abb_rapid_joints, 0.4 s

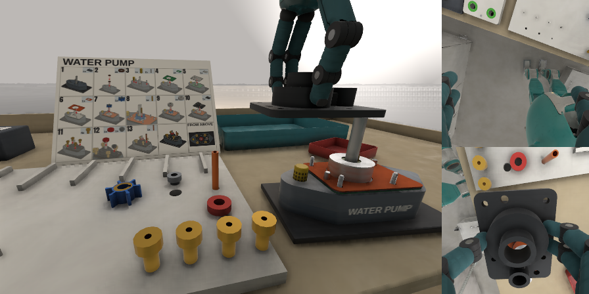R joints 91 82 -58 125 109 -97 88, 353 -244 186, -1 0 -100, 93 -37 -1, 59, tips 0 -38 145, 12 39 146, -12 39 147. L joints 137 84 -83 101 -51 114 -37, 345 275 397, 0 0 -100, 0 -100 0, 126, tips 0 75 145, 12 -74 147, -12 -74 147. Torso joints 475. Base. Head -29 18. Camera 190 -45 192, 83 -45 -31, -48 -88 0
T_ROB_R: MoveAbsJ [91.0,82.4,-58.0,125.2,109.0,-96.7,87.8], vmax, fine, tool0;
T_ROB_R: g_MoveTo 59.3;
T_ROB_R: Set_thumb [0.0,-37.5,144.8];
T_ROB_R: Set_index [11.5,38.5,146.3];
T_ROB_R: Set_middle [-11.5,39.2,146.5];
T_ROB_L: MoveAbsJ [137.0,84.3,-83.0,100.6,-51.2,113.8,-37.2], vmax, fine, tool0;
T_ROB_L: g_MoveTo 126.1;
T_ROB_L: Set_thumb [0.0,75.1,145.4];
T_ROB_L: Set_index [11.5,-74.1,146.5];
T_ROB_L: Set_middle [-11.5,-74.1,146.5];
Set_torso [475.5];
Set_base [0.0,0.0,0.0];
Set_head [-28.6,18.3];

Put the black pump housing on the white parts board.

T_ROB_R: MoveAbsJ [97.0,60.2,-64.4,118.3,102.6,-95.2,99.8], vmax, fine, tool0;
T_ROB_R: g_MoveTo 44.4;
T_ROB_R: Set_thumb [0.0,-10.3,137.0];
T_ROB_R: Set_index [11.5,15.3,141.4];
T_ROB_R: Set_middle [-11.5,14.5,141.6];
T_ROB_L: MoveAbsJ [137.7,84.6,-82.7,100.7,-51.0,114.3,-36.9], vmax, fine, tool0;
Set_torso [473.6];
Set_base [0.1,0.0,0.0];
Set_head [-28.4,18.2];
